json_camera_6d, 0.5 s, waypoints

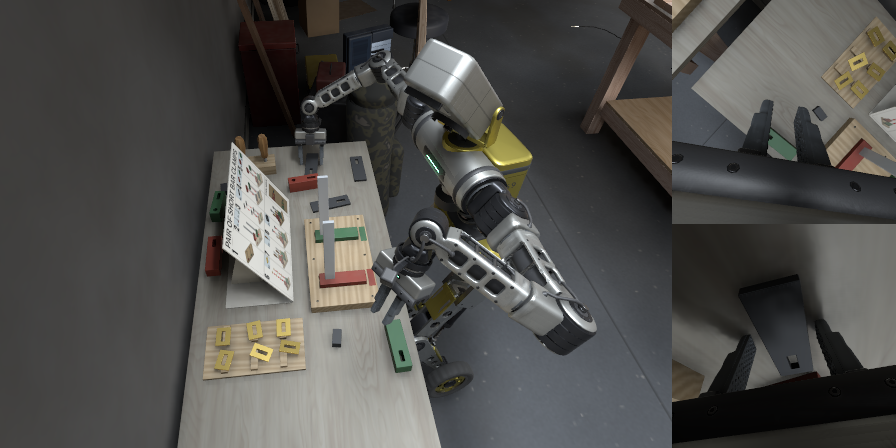R -93 -236 1695, 0 89 46, 100 2 -2, 64. L 92 175 888, -33 80 50, -60 -59 54, 24. Base. Camera 1102, -1 -68 -74
{"right": {"position": [-0.093, -0.236, 1.695], "rotation": [0.026, -0.464, 0.885, 1.000, 0.015, -0.022], "gripper": 0.064}, "left": {"position": [0.092, 0.175, 0.888], "rotation": [-0.729, 0.116, -0.675, -0.598, -0.589, 0.544], "gripper": 0.024}, "base": [0.000, 0.000, 0.000]}

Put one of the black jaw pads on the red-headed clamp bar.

{"right": {"position": [-0.092, -0.245, 1.685], "rotation": [0.029, -0.464, 0.885, 1.000, 0.017, -0.024], "gripper": 0.035}, "left": {"position": [0.093, 0.175, 0.888], "rotation": [-0.729, 0.116, -0.675, -0.598, -0.589, 0.544], "gripper": 0.024}, "base": [0.000, 0.000, 0.000]}
